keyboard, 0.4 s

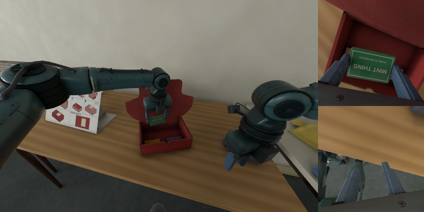R 220 305 176, 0 100 0, 96 0 27, 39. L -10 322 400, -5 99 16, 95 0 32, 74. Base. Camera 1245, 0 53 85, 100 0 0

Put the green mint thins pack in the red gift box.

L> d70 f47 w26 e7 x3
